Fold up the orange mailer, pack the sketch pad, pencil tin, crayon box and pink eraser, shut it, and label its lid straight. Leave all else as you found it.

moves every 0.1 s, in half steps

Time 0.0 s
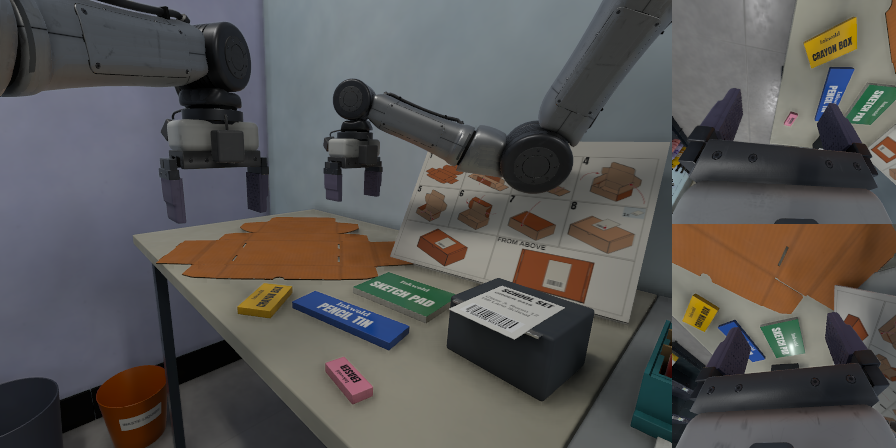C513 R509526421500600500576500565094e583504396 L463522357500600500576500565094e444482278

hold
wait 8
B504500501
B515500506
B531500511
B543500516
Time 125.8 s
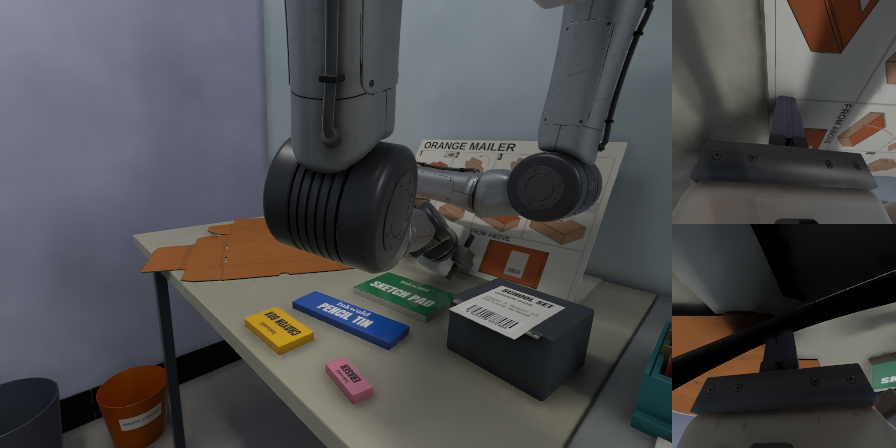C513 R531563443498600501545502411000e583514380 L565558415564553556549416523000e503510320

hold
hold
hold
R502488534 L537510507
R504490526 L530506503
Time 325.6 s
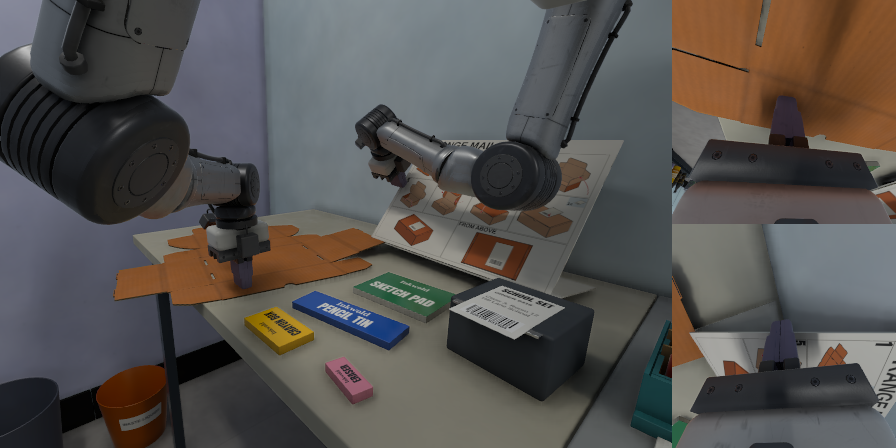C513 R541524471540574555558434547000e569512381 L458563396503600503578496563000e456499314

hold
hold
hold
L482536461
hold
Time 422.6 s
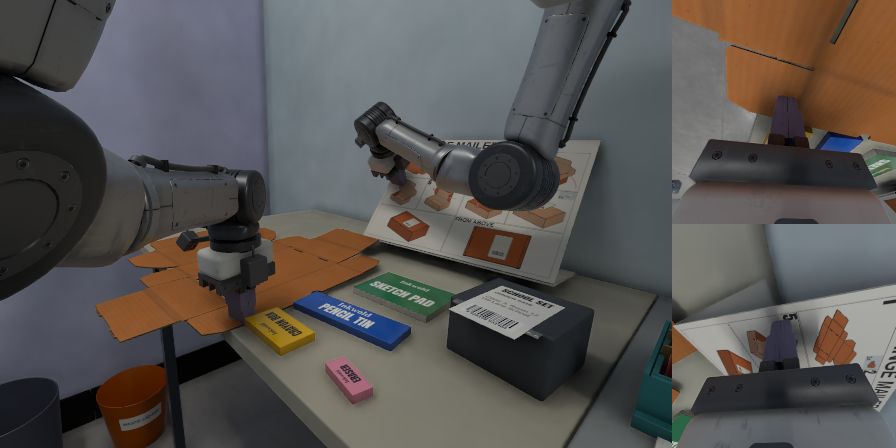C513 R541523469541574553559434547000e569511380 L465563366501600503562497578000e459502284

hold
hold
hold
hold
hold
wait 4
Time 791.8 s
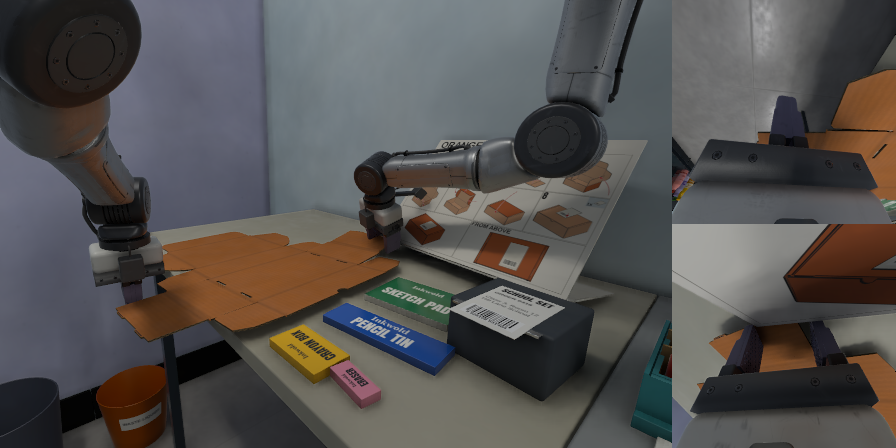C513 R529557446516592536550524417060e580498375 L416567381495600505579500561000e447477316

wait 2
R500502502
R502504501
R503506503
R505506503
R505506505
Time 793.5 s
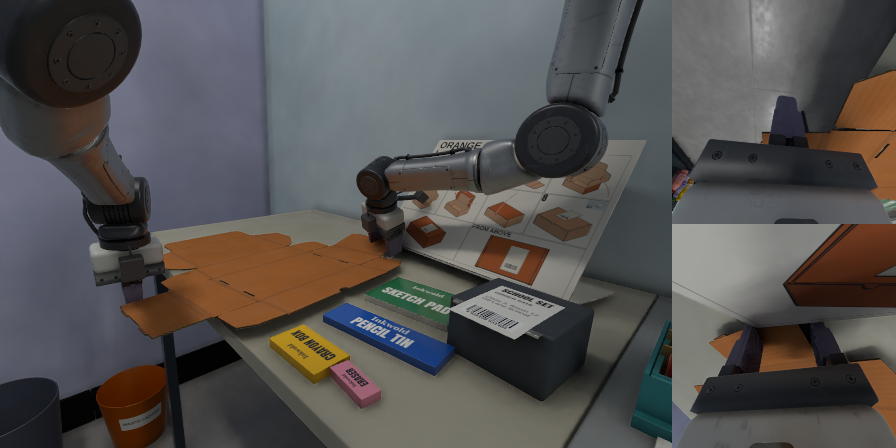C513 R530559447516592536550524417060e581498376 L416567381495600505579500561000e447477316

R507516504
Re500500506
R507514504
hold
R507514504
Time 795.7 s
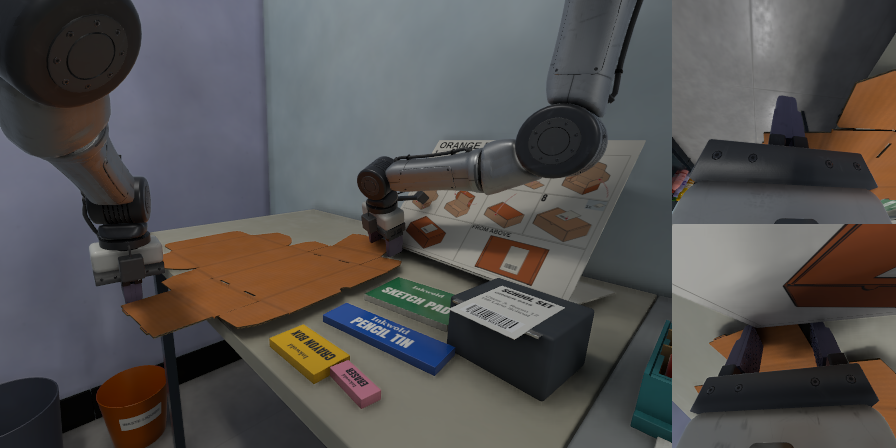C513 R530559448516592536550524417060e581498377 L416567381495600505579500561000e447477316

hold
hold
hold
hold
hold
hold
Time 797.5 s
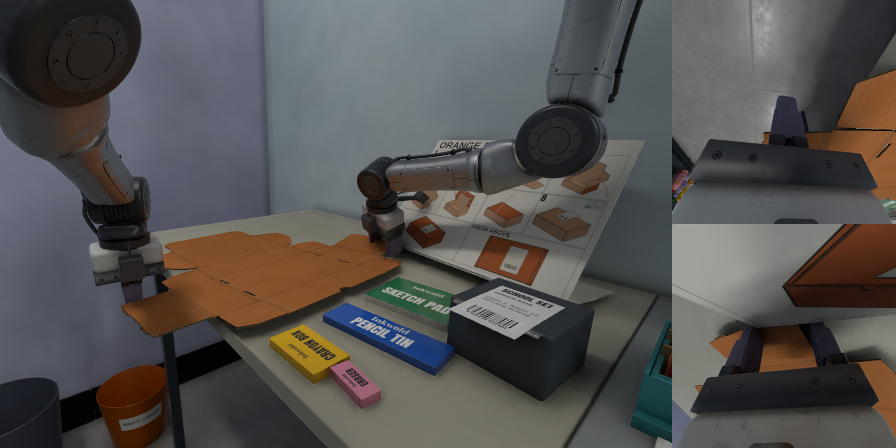C513 R530559448516592536550524417060e581498377 L416567381495600505579500561000e447477316

hold
hold
hold
hold
hold
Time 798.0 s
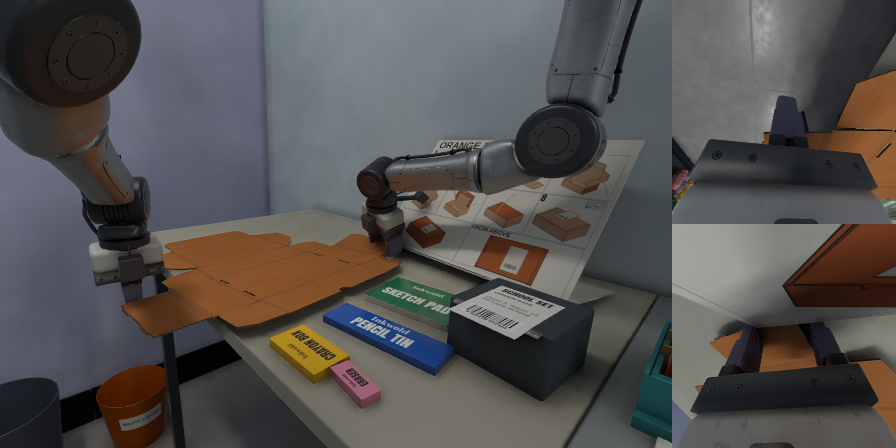C513 R530559448516592536550524417060e581498377 L416567381495600505579500561000e447477316

hold
hold
hold
hold
hold
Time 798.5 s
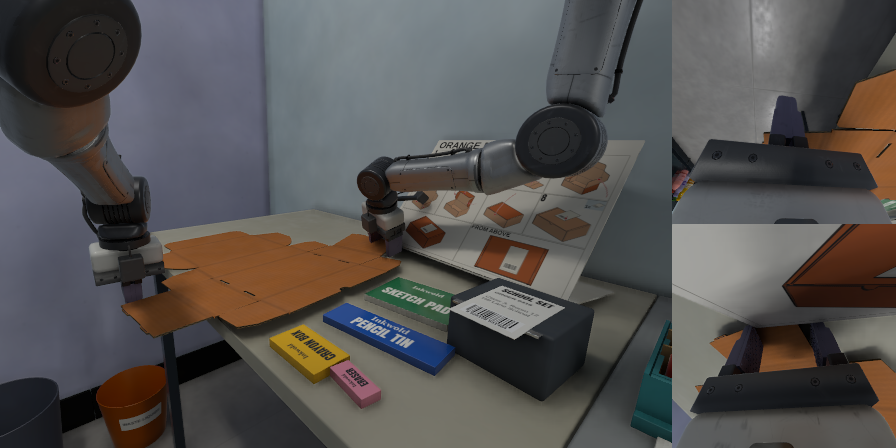C513 R530559448516592536550525417060e582498377 L416567381495600505579500561000e447477316

hold
hold
hold
hold
hold
hold
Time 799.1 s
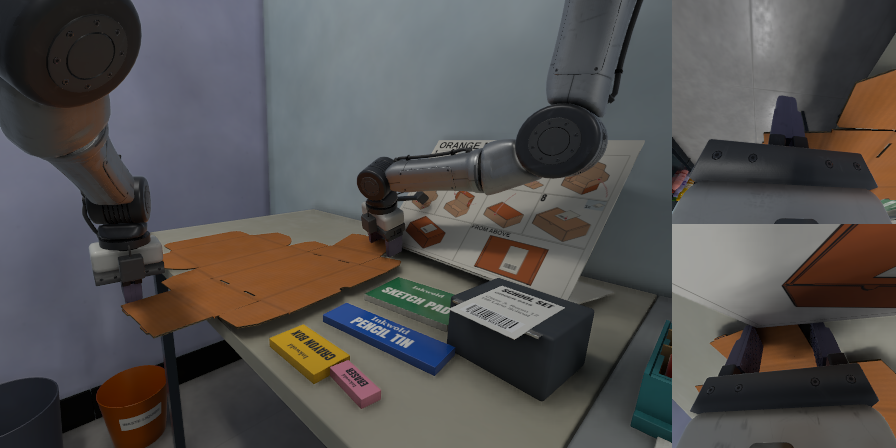C513 R530560448516592537550525417060e582498377 L416567381495600505579500561000e447477316

hold
hold
hold
hold
hold
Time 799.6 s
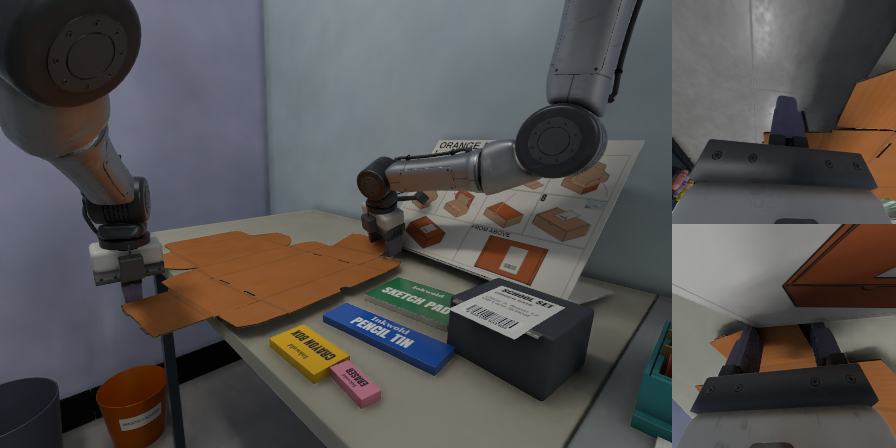C513 R530560448515592536550525417060e581498377 L416567381495600505579500561000e447477316

hold
hold
hold
hold
hold
hold
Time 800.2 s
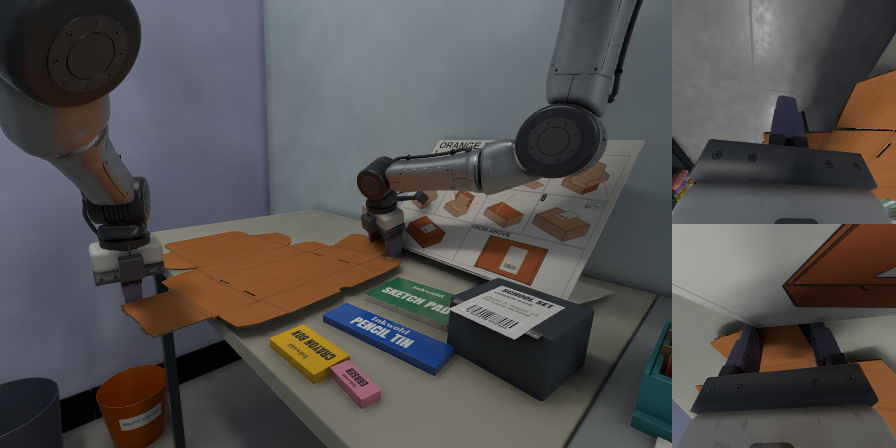C513 R530559448516592536550525417060e581498377 L416567381495600505579500561000e447477316

hold
hold
hold
hold
hold
hold
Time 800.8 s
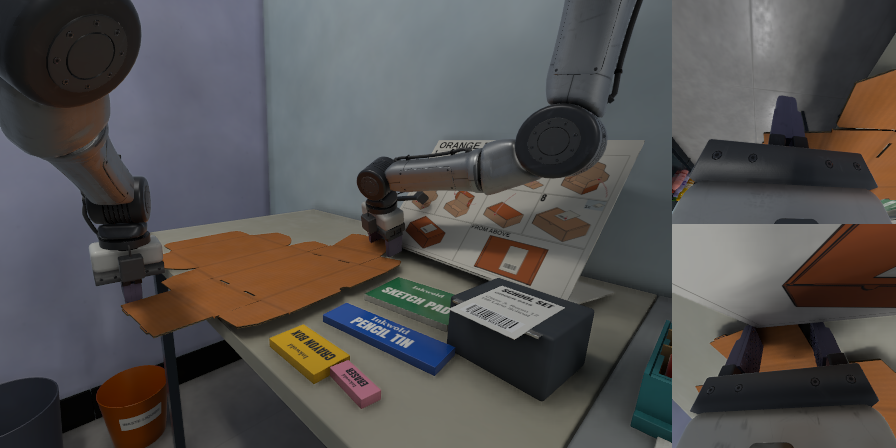C513 R530559448516592536550525417060e581498377 L416567381495600505579500561000e447477316

hold
hold
hold
hold
hold
hold
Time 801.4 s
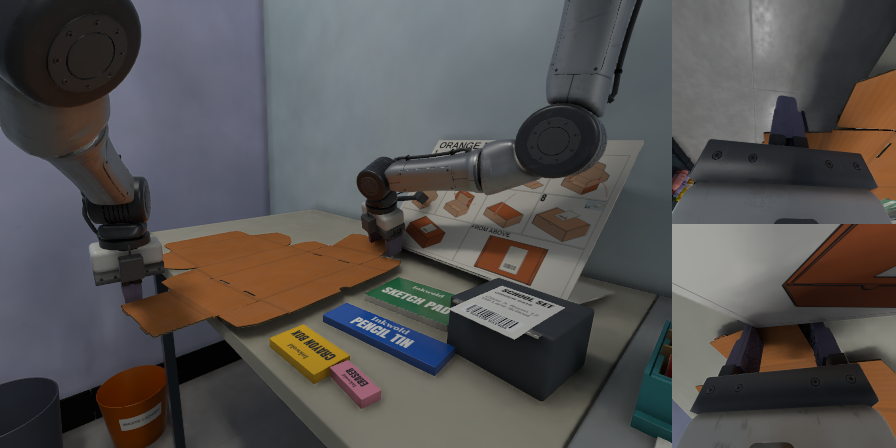C513 R530559448516592537550525417060e581498377 L416567381495600505579500561000e447477316

hold
hold
hold
hold
hold
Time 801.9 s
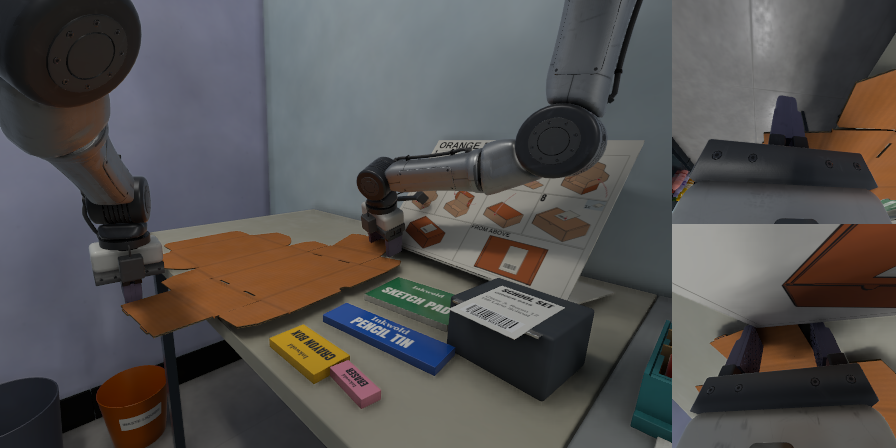C513 R530559448516592537550525417060e581498377 L416567381495600505579500561000e447477316

hold
hold
hold
hold
hold
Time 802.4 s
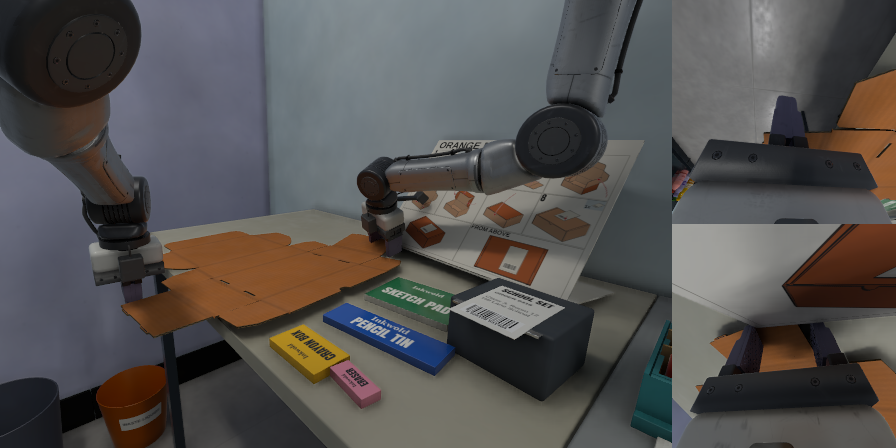C513 R530559448516592537550525417060e582498377 L416567381495600505579500561000e447477316

hold
hold
hold
hold
hold
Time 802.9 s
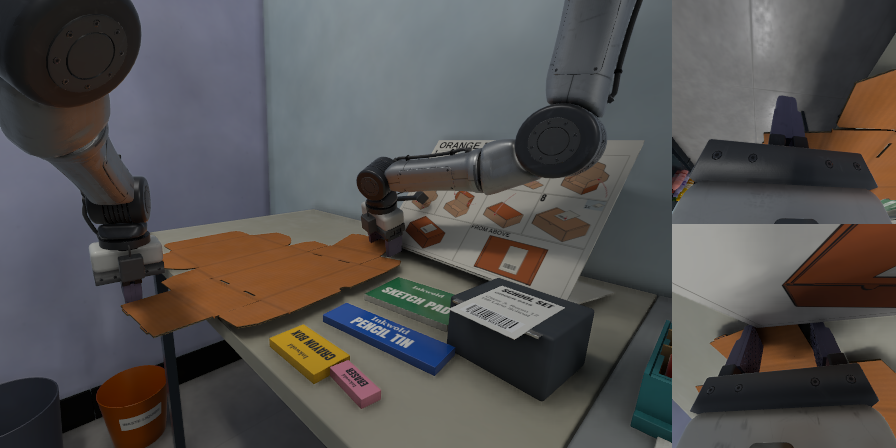C513 R530559448516592537550525417060e581498377 L416567381495600505579500561000e447477316

hold
hold
hold
hold
hold
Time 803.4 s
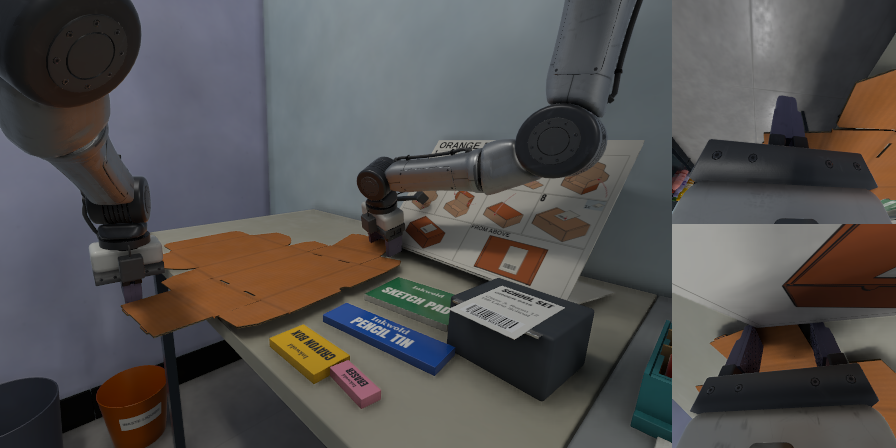C513 R530559448516592537550525417060e581498377 L416567381495600505579500561000e447477316

hold
hold
hold
hold
hold
hold
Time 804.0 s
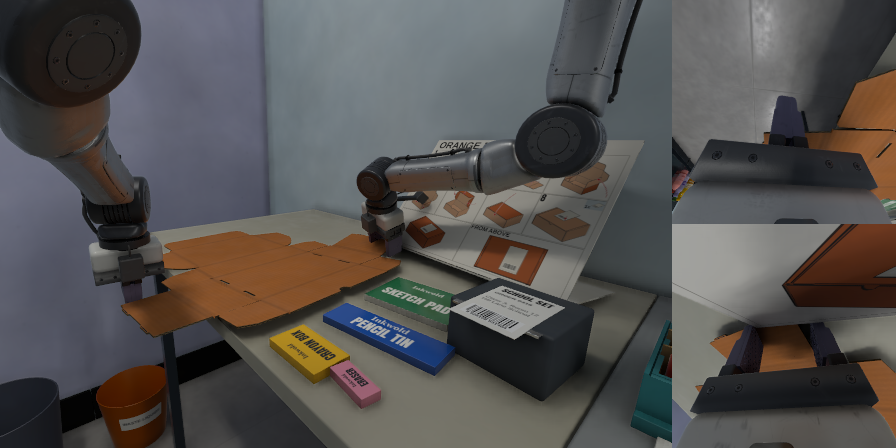C513 R530559448515592537550525417060e581498377 L416567381495600505579500561000e447477316

hold
hold
hold
hold
hold
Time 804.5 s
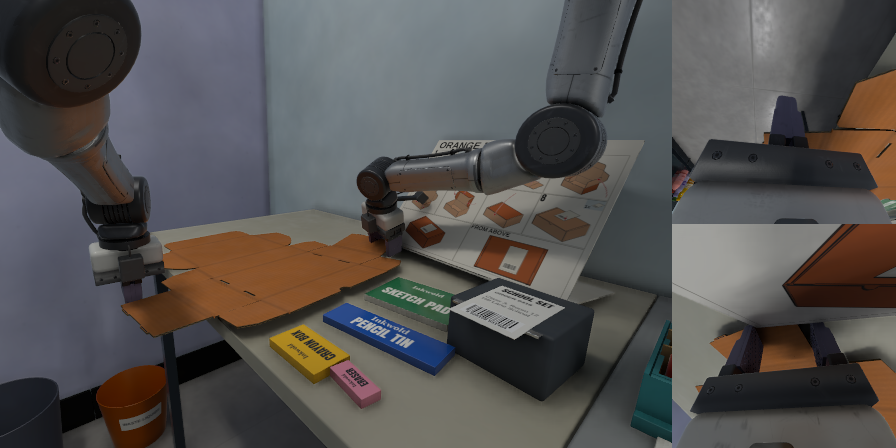C513 R530559448516592537550525417060e581498377 L416567381495600505579500561000e447477316

hold
hold
hold
hold
hold
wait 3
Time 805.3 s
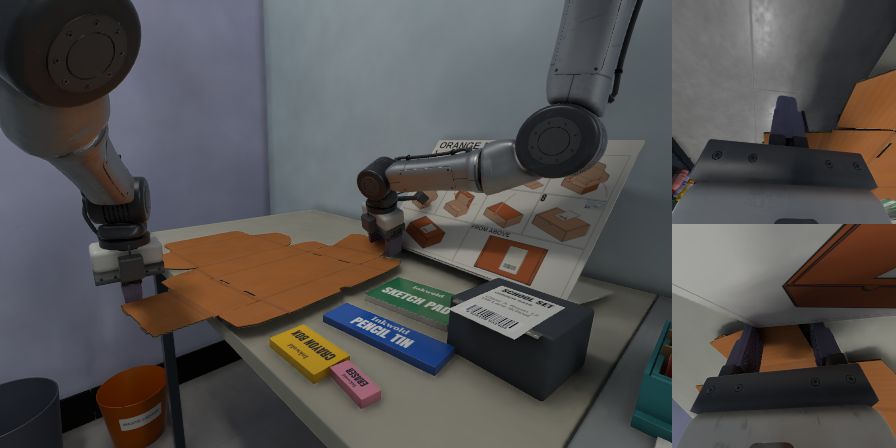C513 R530559448515592537550525417060e582498377 L416567381495600505579500561000e447477316

hold
hold
hold
hold
hold
hold
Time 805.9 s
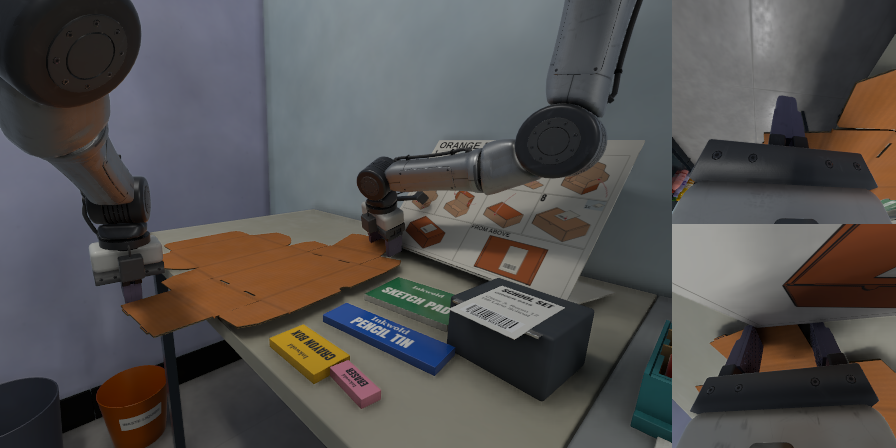C513 R530559448515592537550525417060e581498377 L416567381495600505579500561000e447477316

hold
hold
hold
hold
R508510500
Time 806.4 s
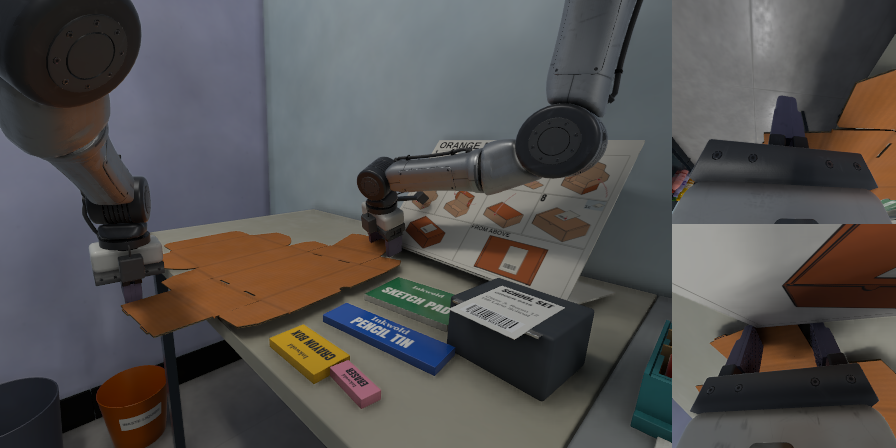C513 R530559448516592537550525417060e582498377 L416567381495600505579500561000e447477316

R508508498
R508506498
R506504499
R506500499
R506498499
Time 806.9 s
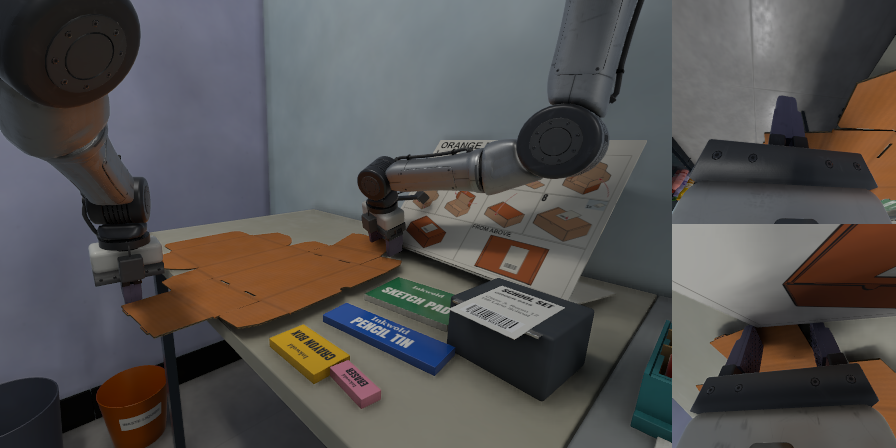C513 R530559447515592537550525417059e582498377 L416567381495600505579500561000e447477316

hold
hold
hold
hold
R503502503
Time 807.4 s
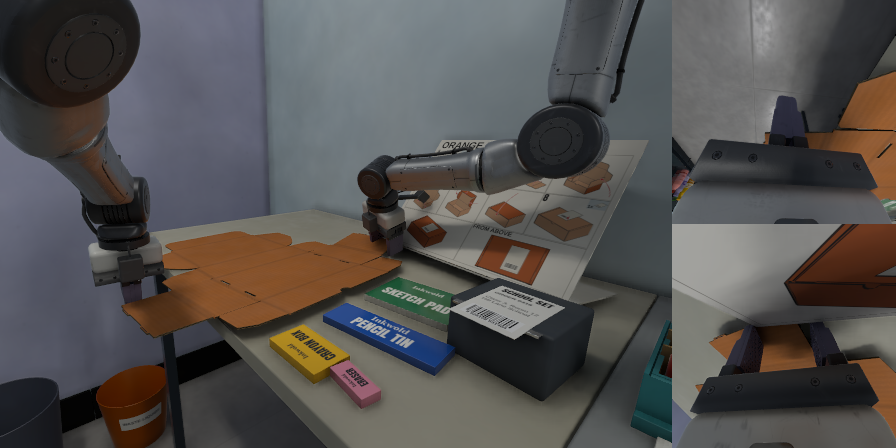C513 R530559447516592536550524417059e582498376 L416567381495600505579500561000e447477316

hold
hold
hold
hold
hold
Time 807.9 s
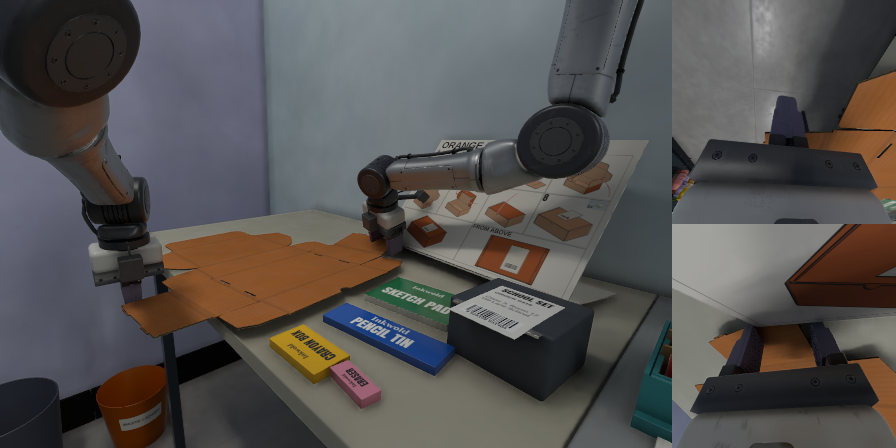C513 R530559447516592536550524417059e582498377 L416567381495600505579500561000e447477316

hold
hold
hold
hold
hold
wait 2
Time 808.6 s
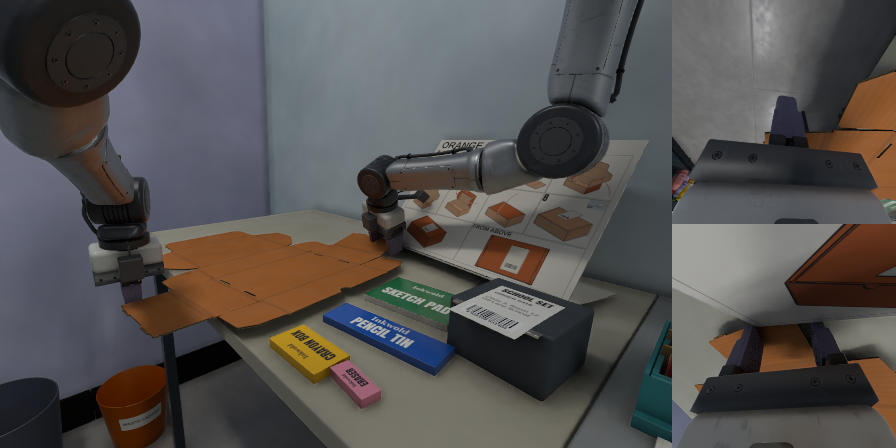C513 R530559447516592536550524417059e582498377 L416567381495600505579500561000e447477316

hold
hold
hold
hold
hold
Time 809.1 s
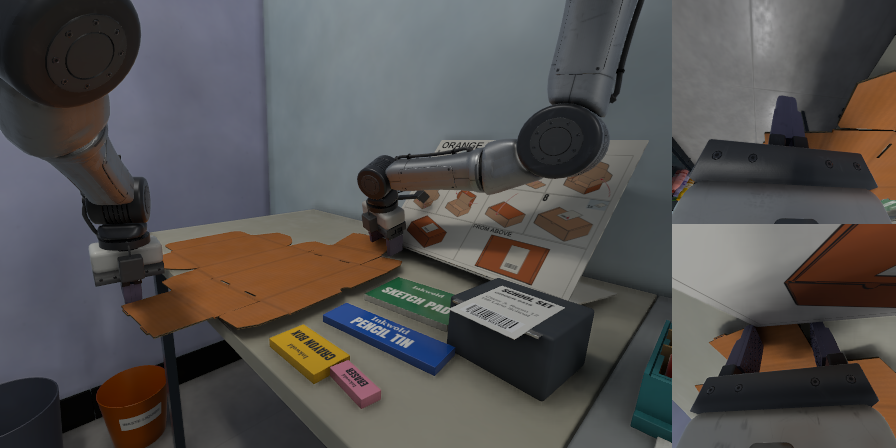C513 R530559447516592536550524417059e582498377 L416567381495600505579500561000e447477316

hold
hold
hold
hold
hold
hold
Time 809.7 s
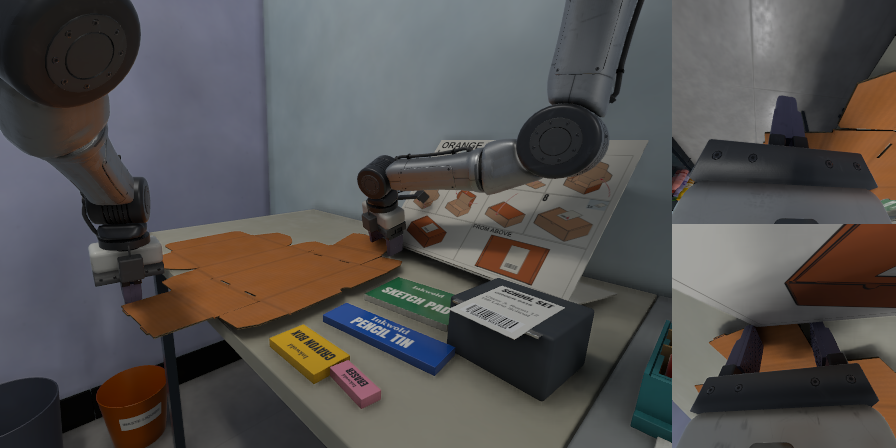C513 R530559447516592536550524417059e582498377 L416567381495600505579500561000e447477316

hold
hold
hold
hold
hold
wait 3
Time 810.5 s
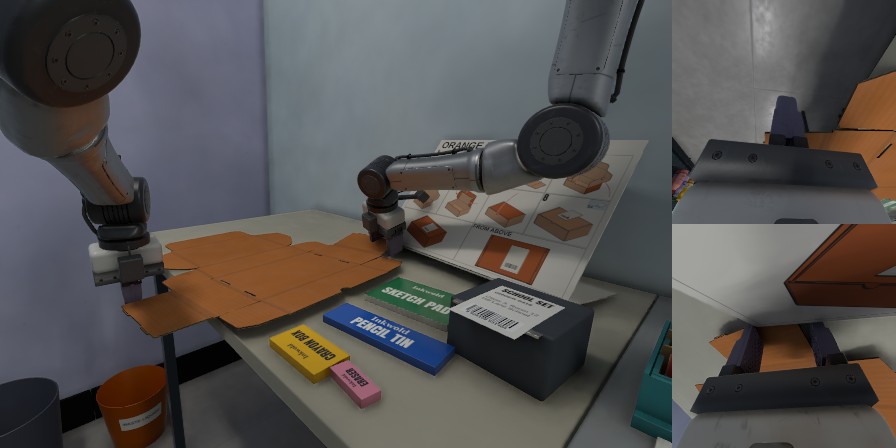C513 R530559447516592536550524417059e582498376 L416567381495600505579500561000e447477316

hold
hold
hold
hold
hold
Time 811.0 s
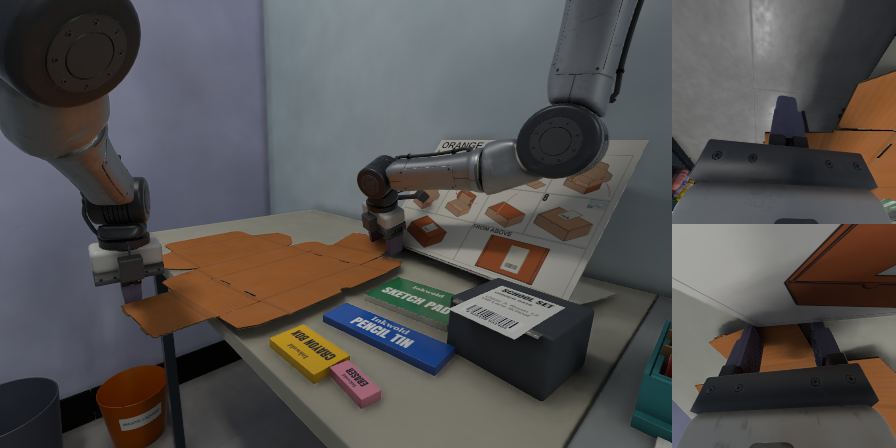C513 R530559447516592536550524417059e582498377 L416567381495600505579500561000e447477316

hold
hold
hold
hold
hold
hold
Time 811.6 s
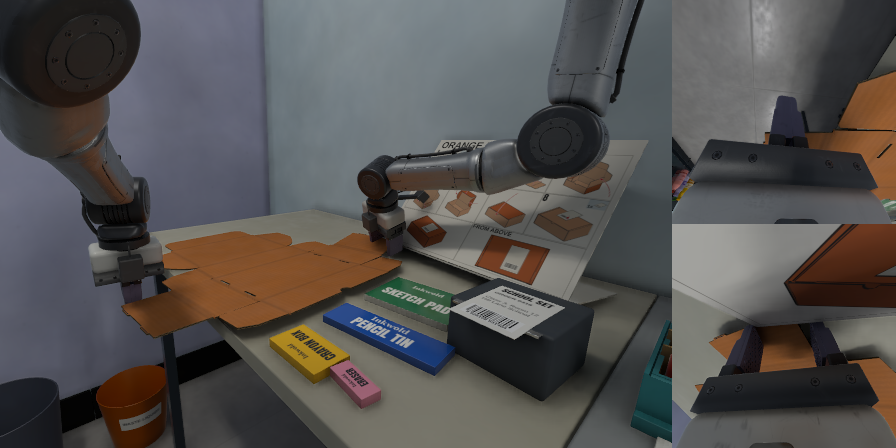C513 R530559447516592536550524417059e582498377 L416567381495600505579500561000e447477316

hold
hold
hold
hold
hold
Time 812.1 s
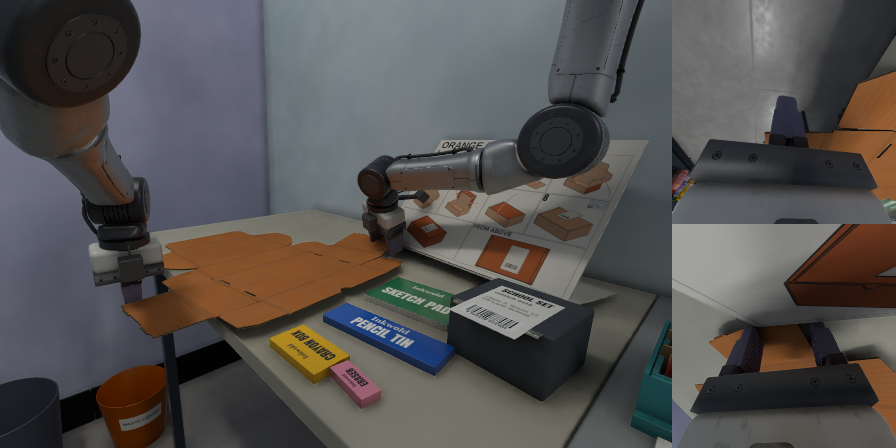C513 R530559447516592536550524417059e582498377 L416567381495600505579500561000e447477316

hold
hold
hold
hold
hold
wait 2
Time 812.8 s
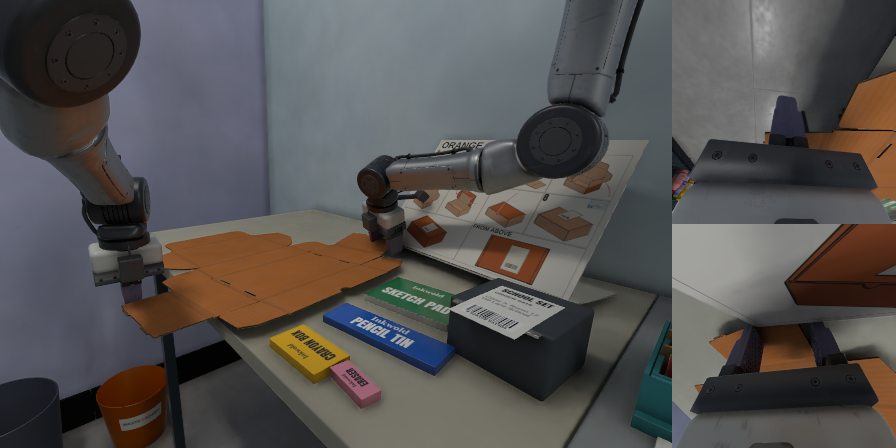C513 R530559447516592536550524417059e582498377 L416567381495600505579500561000e447477316

hold
hold
hold
hold
hold
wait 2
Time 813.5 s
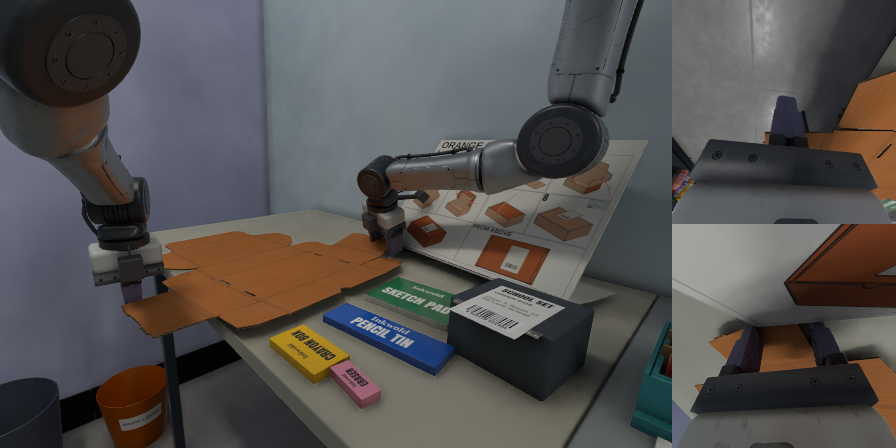C513 R530559447516592536550524417059e582498377 L416567381495600505579500561000e447477316

hold
hold
hold
hold
hold
hold
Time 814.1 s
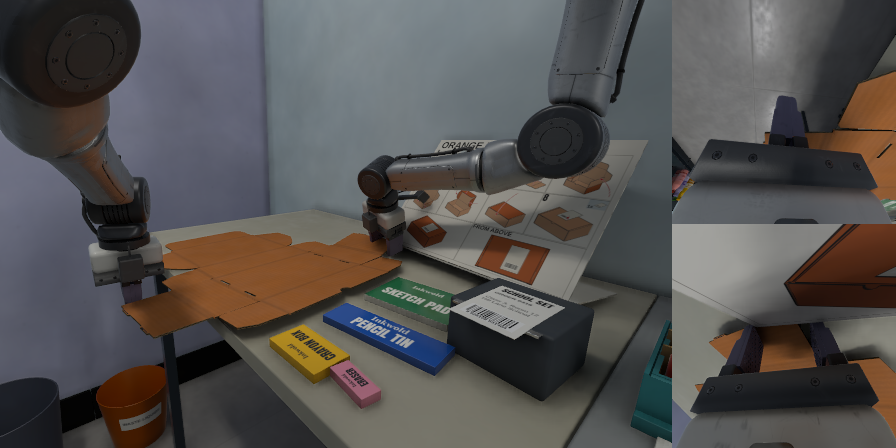C513 R530559447516592536550524417059e582498377 L416567381495600505579500561000e447477316

hold
hold
hold
hold
hold
hold
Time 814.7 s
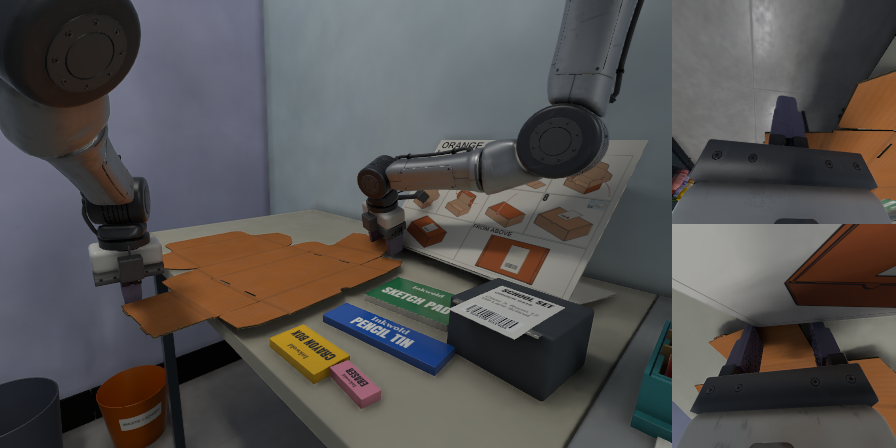C513 R530559447516592536550524417059e582498377 L416567381495600505579500561000e447477316

hold
hold
hold
hold
hold
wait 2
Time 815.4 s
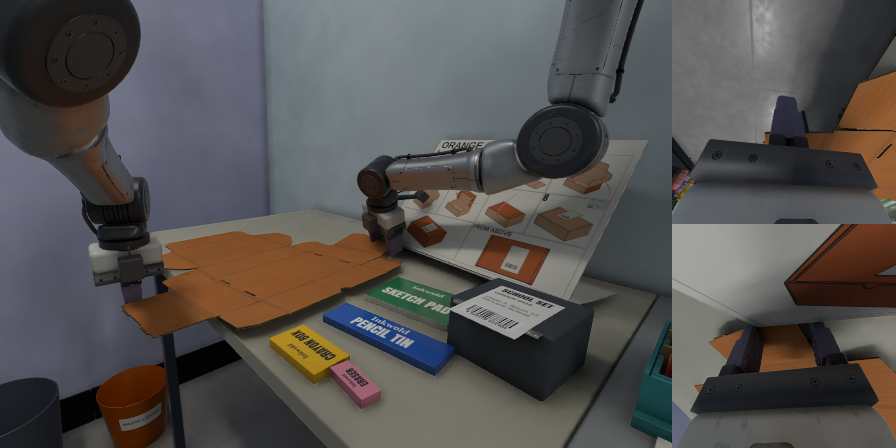C513 R530559447516592536550524417060e582498377 L416567381495600505579500561000e447477316

hold
hold
hold
hold
hold
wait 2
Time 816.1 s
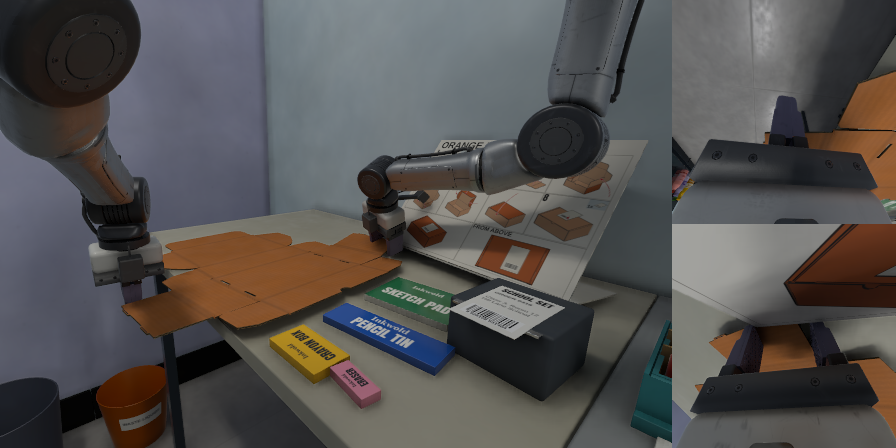C513 R530559447516592536550524417060e582498377 L416567381495600505579500561000e447477316

hold
hold
hold
hold
hold
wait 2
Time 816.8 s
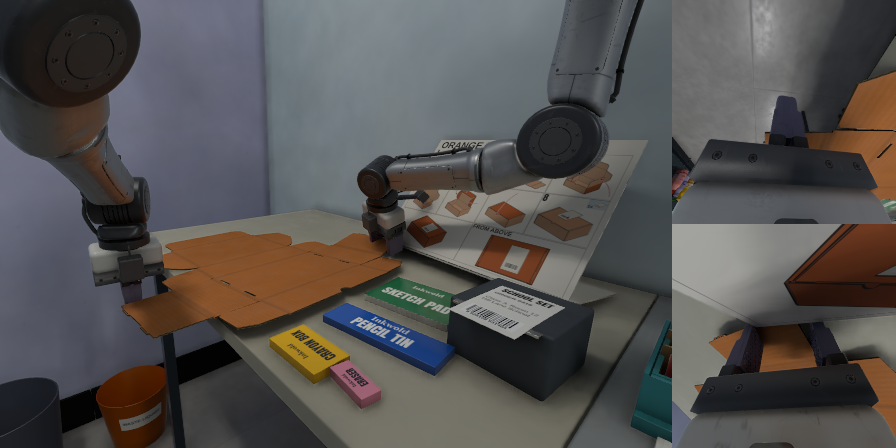C513 R530559447516592536550524417060e582498377 L416567381495600505579500561000e447477316

hold
hold
hold
hold
hold
hold
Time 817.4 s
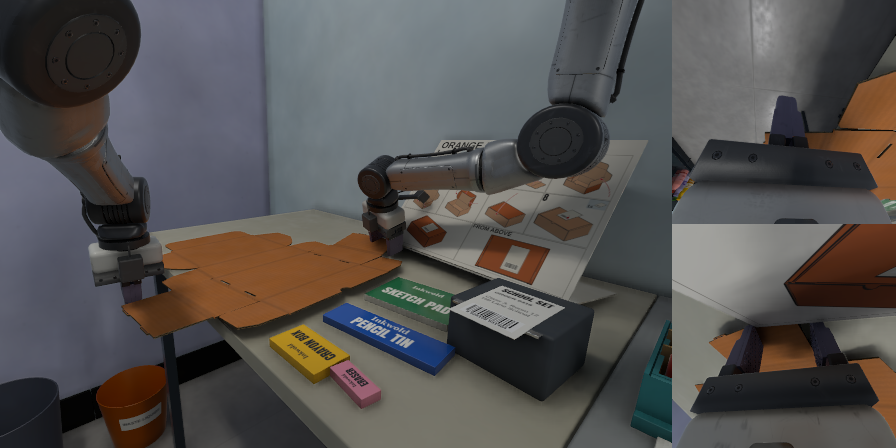C513 R530559447516592536550524417060e582498377 L416567381495600505579500561000e447477316

hold
hold
hold
hold
hold
hold
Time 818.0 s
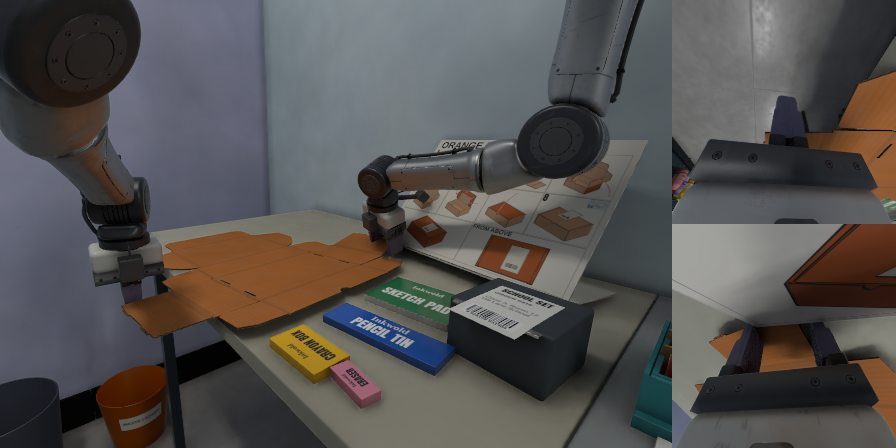C513 R530559447516592536550524417060e582498377 L416567381495600505579500561000e447477316

hold
hold
hold
hold
hold
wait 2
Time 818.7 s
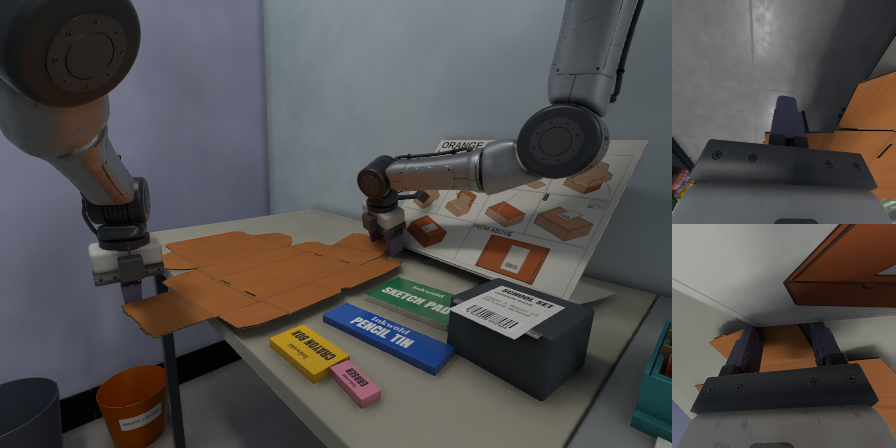C513 R530559447516592536550524417060e582498377 L416567381495600505579500561000e447477316

hold
hold
hold
hold
hold
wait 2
